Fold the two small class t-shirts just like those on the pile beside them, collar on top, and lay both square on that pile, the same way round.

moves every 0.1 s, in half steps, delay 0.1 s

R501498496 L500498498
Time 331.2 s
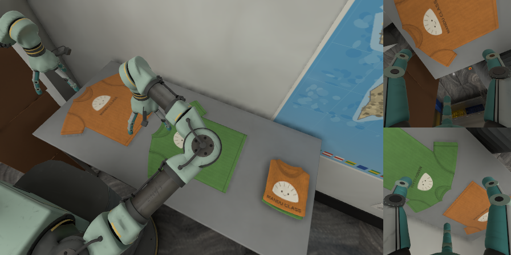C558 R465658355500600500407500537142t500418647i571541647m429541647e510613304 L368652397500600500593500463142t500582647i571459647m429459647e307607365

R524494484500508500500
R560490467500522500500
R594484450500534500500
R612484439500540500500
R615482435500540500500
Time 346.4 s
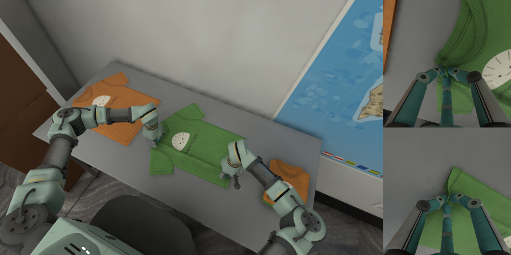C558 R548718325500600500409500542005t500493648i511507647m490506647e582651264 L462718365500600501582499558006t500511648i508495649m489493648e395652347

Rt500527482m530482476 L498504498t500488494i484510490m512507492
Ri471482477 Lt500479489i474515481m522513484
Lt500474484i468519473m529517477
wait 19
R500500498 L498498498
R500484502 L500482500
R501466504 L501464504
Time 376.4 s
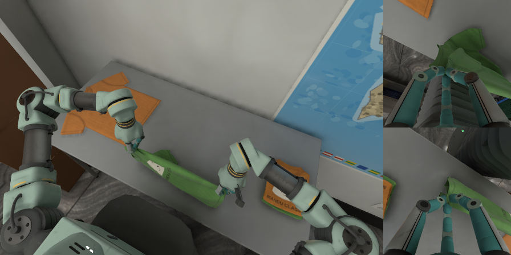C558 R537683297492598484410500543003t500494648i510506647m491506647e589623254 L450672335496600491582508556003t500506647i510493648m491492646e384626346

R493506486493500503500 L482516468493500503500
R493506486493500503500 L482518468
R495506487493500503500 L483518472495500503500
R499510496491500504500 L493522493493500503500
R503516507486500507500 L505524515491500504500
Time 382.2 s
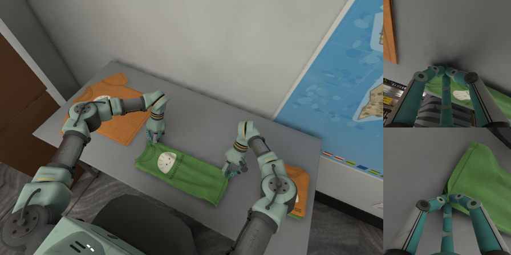C558 R548716324478586455410500543003t500494647i510506647m491506646e567642283 L462716365485594469580530552003t500506647i510493648m491493646e409647350

R500492500t500478500i521512501m478513502 L500492500t500523500i521488500m478488501
R500492500t500479500i519511502m480511502 L500492500t500521501i519489502m481490503
R500492500t500490500i508505501m491505501 L500492498t500509500i509495501m492496501
R500490498t500496500i502501500m498501500 L500492498i502499500
R500488498507498497500 L502488500504500499500
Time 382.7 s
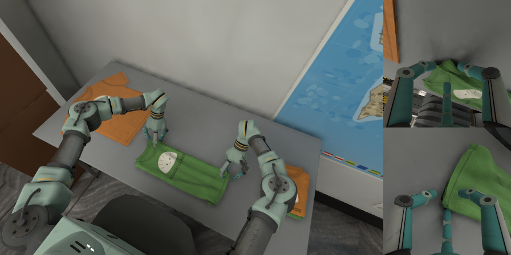C558 R549715324478586455410500543052t500466646i530517647m470517646e566642284 L462715366485594469580530552052t500534646i529483646m470483646e409647350

R500484500513498495500 L502484502507500495500
R500482500520500492500 L502480502509500494500
R502480500520500490500 L502480502511500494500
R502478502520500490500 L502480502511498496500
R502478502520500490500 L503480505511498496500
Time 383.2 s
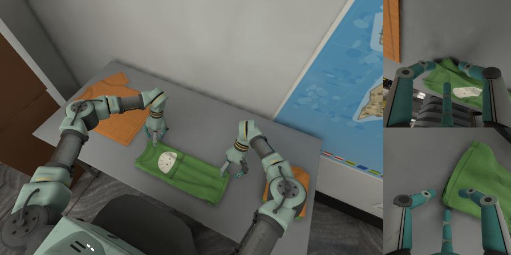C558 R549713325482591463410500543052t500466646i530517647m470517647e571639280 L462712367487596474581525553052t500534646i529483646m470483646e407645350

R502480502520500490500 L501480504511500494500
R500478502520498492500 L502478502509498494500
R498470502517488495500 L503468496509488498500
R493458503512476500500 L504456491506476499500
R487454504508466502500 L508450479506466501500
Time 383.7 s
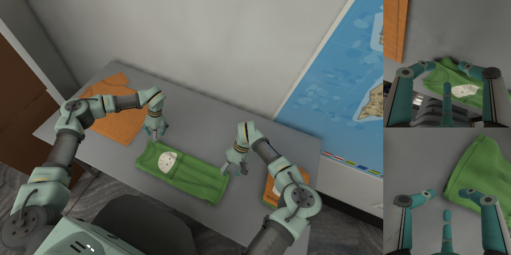C558 R550709327489596476409500541052t500466646i530517647m470517647e576635275 L463708368491598481580518557052t500534646i529483646m470483646e404643350

R482454507506462501500 L510450471506462501500
R473458511506462501500 L513456464505462503500
R471462513507462504500 L516460460506462501500
R467466514507462504500 L517468455504462503500
R464468515507462504500 L520472451504462501500
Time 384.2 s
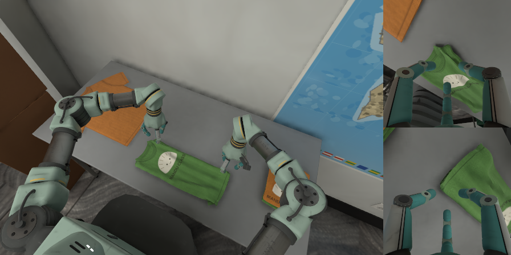C558 R546700329494598479401497516052t500466646i530517647m470517647e574628276 L465699363495598483563516576052t500534646i529483646m470483646e401640350

R460472518506462501500 L520476449504462503500
R460474518506464501500 L520476449506462501500
R458478518506464501500 L520478449506462501500
R460478518507464504500 L521480447506462501500
R458482518507462504500 L523482446504462503500
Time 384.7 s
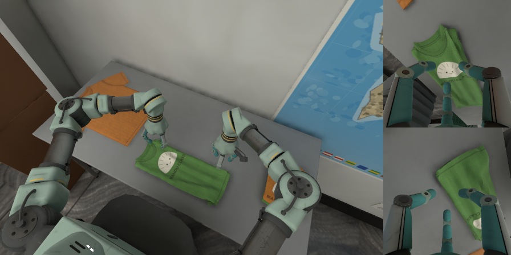C558 R538694333497598482401495489052t500466646i530517647m470517647e569624280 L470694353498599486539513591052t500534646i529483646m470483646e402641350

R460482518507462504500 L523484446504462503500
R457484520508462502500 L523486447504464503500
R457484520508462502500 L521488447506464501500
R457486520508462502500 L521488447506462501500
R457486520505462503500 L521488445506462501500
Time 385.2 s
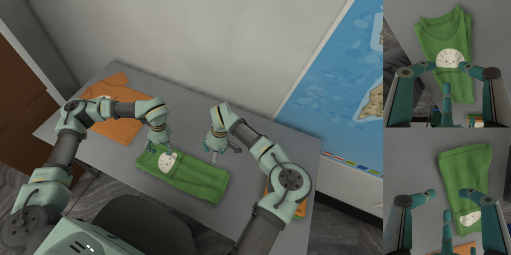C558 R529691338500599487408495461052t500466646i530517647m470517647e564621284 L475691342500599489513511599052t500534646i529483646m470483646e406644350

R457488520505462503500 L523488446506462501500e539522498
R457488520505464503500 L523490446505462503500
R457490520508464502500 L523490446504462503500
R457490520508464502500 L523492446504462503500
R457490520508462502500 L523490446504462501500
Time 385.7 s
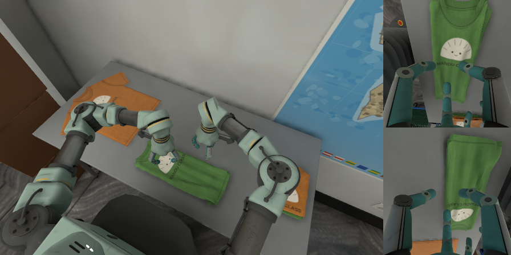C558 R520689342501600491422495437052t500466646i530517647m470517647e557620288 L480689331501600494484506599052t500534646i529483646m470483646e413647350

R457490520507462504500 L523492446506462501500e548502495
R457490520507462504500 L523492446506462501500e548494495
R457492520507462504500 L523494446506462501500e548488495
R457492520508462502500 L523492446506462501500e550486494
R460492518508464502500 L520494449504464501500e551492490
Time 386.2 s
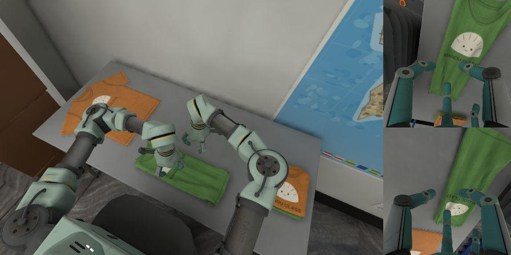C558 R511688347500600497443498418052t500466646i530517647m470517647e551619292 L485688320501600498458502591052t500534646i529483646m470483646e423648349

R471494513506476501500 L513494464502476500500
hold
R496498499500496500500 L502498492500496500500
hold
hold
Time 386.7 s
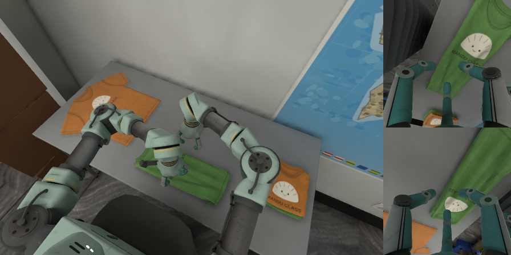C558 R505687350500600500457500410052t500466646i530517647m470517647e547619294 L487687314501600500443500582052t500534646i529483646m470483646e430647348

hold
R499520494 L500520498
R498542491 L500542498
R498564489 L501562496
R498568491 L503566496
